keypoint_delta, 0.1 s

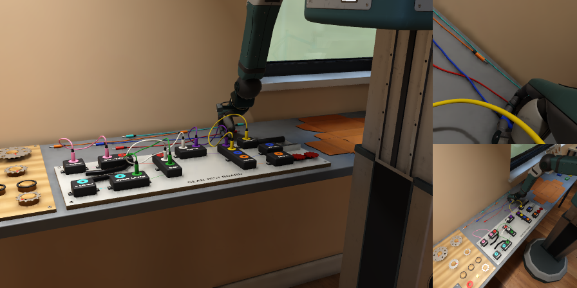R 38 430 1396, -3 100 7, -35 -7 93, 0, tips 17 35 106, 18 58 108, 6 43 75. Base. Camera 426, 1 31 95, 100 -2 0

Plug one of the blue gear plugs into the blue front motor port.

R500501500499500504502501496t500501500i501494499m500500500 B500500500
